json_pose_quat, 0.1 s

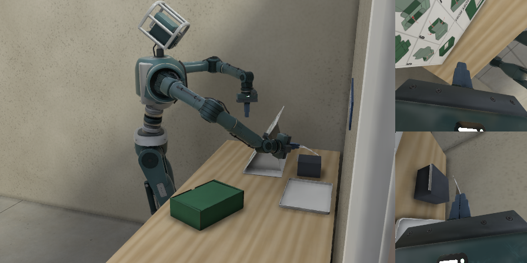R 652 -332 170, 88 44 -17, 20 -2 98, 0. L 496 45 230, 1 -9 -100, -100 -2 -1, 0. Base. Camera 21 -2049 768, 9 95 -28, 100 -10 -1
{"right": {"position": [0.652, -0.332, 0.170], "rotation": [0.309, 0.437, 0.626, 0.567], "gripper": 0.000}, "left": {"position": [0.496, 0.045, 0.230], "rotation": [0.029, 0.712, -0.701, 0.036], "gripper": 0.000}, "base": [0.000, 0.000, 0.000]}

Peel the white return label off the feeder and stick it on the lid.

{"right": {"position": [0.653, -0.332, 0.170], "rotation": [0.309, 0.436, 0.626, 0.568]}, "left": {"position": [0.496, 0.044, 0.230]}}
